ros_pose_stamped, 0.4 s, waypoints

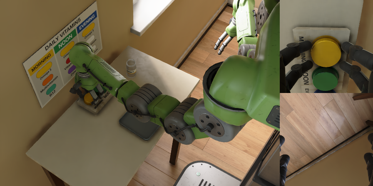R 269 -550 -8, 0 0 -100, 57 82 0, 126, tips 18 -74 147, 18 74 147, -18 74 147, -18 -74 147. L 632 101 47, 1 0 -100, 100 -1 1, 45, tips 18 31 146, 18 -31 147, -18 -31 146, -18 30 146. Base. Camera 17 667 1144, 33 -50 -80, -84 -54 0
right_pose: {position: {x: 0.2691, y: -0.5499, z: -0.0077}, orientation: {x: -0.301, y: -0.954, z: -0.001, w: 0.002}}
right_gripper: {position: 0.1261}
right_thumb: {thumb_x: 0.0184, thumb_y: -0.0739, thumb_z: 0.1467}
right_index: {index_x: 0.0184, index_y: 0.0737, index_z: 0.1467}
right_middle: {middle_x: -0.0184, middle_y: 0.0737, middle_z: 0.1467}
right_ring: {ring_x: -0.0184, ring_y: -0.0737, ring_z: 0.1467}
left_pose: {position: {x: 0.6322, y: 0.1012, z: 0.0475}, orientation: {x: 0.711, y: 0.703, z: 0.003, w: 0.002}}
left_gripper: {position: 0.0454}
left_thumb: {thumb_x: 0.0183, thumb_y: 0.0307, thumb_z: 0.1465}
left_index: {index_x: 0.0184, index_y: -0.0307, index_z: 0.1465}
left_middle: {middle_x: -0.0184, middle_y: -0.0306, middle_z: 0.1461}
left_ring: {ring_x: -0.0184, ring_y: 0.0305, ring_z: 0.1464}
base: {forward: 0.0000, left: 0.0000, turn_left: 0.000}

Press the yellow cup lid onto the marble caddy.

right_pose: {position: {x: 0.2692, y: -0.5498, z: -0.0077}, orientation: {x: -0.301, y: -0.954, z: -0.001, w: 0.002}}
right_ring: {ring_x: -0.0184, ring_y: -0.0736, ring_z: 0.1467}
left_pose: {position: {x: 0.6319, y: 0.1012, z: 0.0577}, orientation: {x: 0.711, y: 0.703, z: 0.003, w: 0.002}}
left_thumb: {thumb_x: 0.0182, thumb_y: 0.0308, thumb_z: 0.1465}
left_index: {index_x: 0.0184, index_y: -0.0309, index_z: 0.1465}
left_middle: {middle_x: -0.0184, middle_y: -0.0309, middle_z: 0.1461}
left_ring: {ring_x: -0.0184, ring_y: 0.0307, ring_z: 0.1464}
base: {forward: 0.0001, left: 0.0000, turn_left: 0.000}
